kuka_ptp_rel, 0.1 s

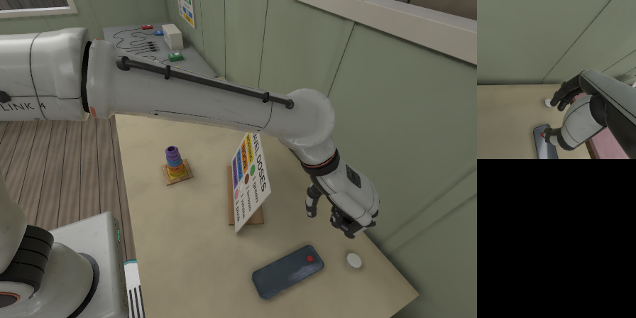R joints 10 16 95 -42 49 36, 692 -161 161, -3 1 -100, 74 -68 -2, 51, tips 21 30 177, 34 103 178, 9 103 178, -14 57 94, -31 55 85. Torso joints 473. Base. Camera 368 -295 625, 32 61 -72, 90 -44 4

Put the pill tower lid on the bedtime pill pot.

PTP_REL {A1 2.25, A2 2.33, A3 -1.19, A4 6.63, A5 -3.80, A6 -8.74}
GRIP(50.7)
